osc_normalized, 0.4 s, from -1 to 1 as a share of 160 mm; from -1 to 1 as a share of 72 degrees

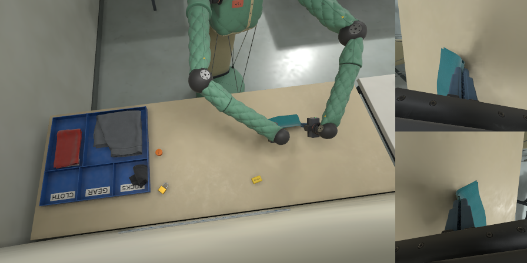R 828 -76 50, -51 17 -84, -82 18 54, 3. L 876 142 50, -53 6 -84, 82 -18 -54, 2. Base. Camera 1153 -619 1237, -36 11 -93, 33 94 -2

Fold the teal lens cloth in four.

[0.150, -0.033, -0.140, 0.006, 0.027, -0.001, 0.89, 0.151, -0.034, -0.136, 0.005, 0.031, 0.002, 0.93, 0.000, 0.000, 0.000]
